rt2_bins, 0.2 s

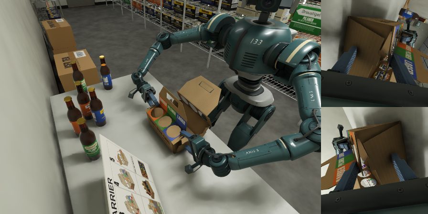R 501 -130 882, -6 92 -38, -11 -39 -92, 69. L 499 127 881, -4 -92 -39, 11 -39 92, 71. Base. Camera 855 501 1507, -39 -65 -65, -86 51 1

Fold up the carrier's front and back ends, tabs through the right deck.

0 125 128 126 129 105 128 95 125 128 125 127 105 128 96 128 128 128
